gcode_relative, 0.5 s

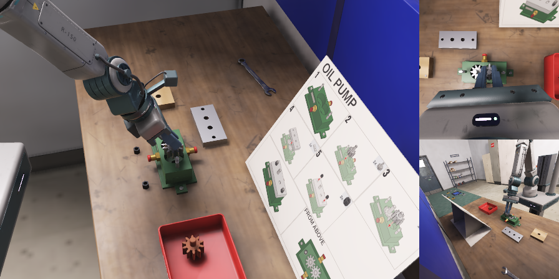R 509 151 86, 49 16 -86, 32 -95 0, 11. Camera 551 -626 830, 3 72 -69, 100 -4 1

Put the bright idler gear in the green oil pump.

G91 G1 X-0.5 Y-0.3 Z-25.9 A0.1 B0.0 C-0.6 S0.3
